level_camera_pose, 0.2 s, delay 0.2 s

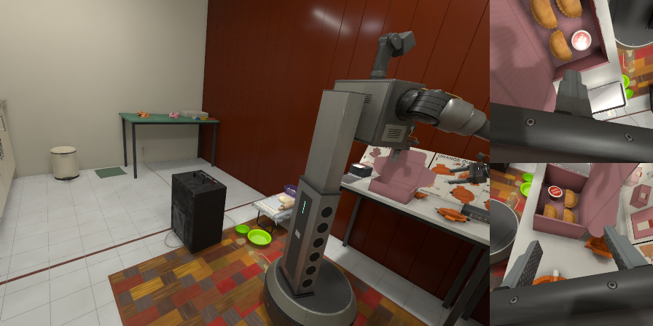R 1130 294 1056, -44 55 71, 52 -48 70, 80. L 958 293 1270, 1 100 1, -99 1 -10, 0. Base. Camera 514, 4 31 95, 99 -12 0
R782574514456555571552452570080 L740573568501600501401501490000 B500500500

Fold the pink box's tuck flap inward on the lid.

L746549571501600501410501457000
